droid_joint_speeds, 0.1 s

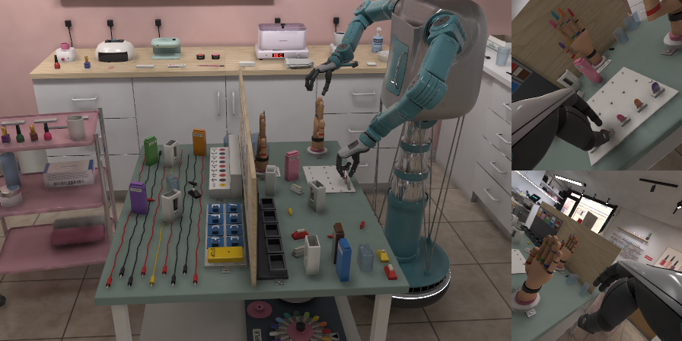R joints 50 75 -90 129 -24 -25 101, 385 -196 207, 28 36 -89, 84 36 41, 58, tips 15 10 124, 21 83 125, 4 83 125. L joints 59 59 -118 115 -6 -55 108, 343 271 44, 0 0 -100, -100 -1 0, 6, tips 15 -32 125, 15 -61 125, 6 -44 74. Torso joints 417. Base. Camera 765 1960 921, -5 -89 -45, -100 5 0

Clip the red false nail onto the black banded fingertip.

[0.00, 0.00, 0.00, 0.00, 0.00, 0.00, 0.00, 0.39, 0.000, 0.000, 0.000, 0.000, 0.000, 0.000, 0.000, 0.000, 0.000, 0.00, 0.00, 0.00, 0.00, 0.00, 0.00, 0.00, 1.00, 0.000, 0.000, 0.000, 0.000, 0.000, 0.000, 0.000, 0.000, 0.000, 0.000, 0.000, 0.000, 0.00]
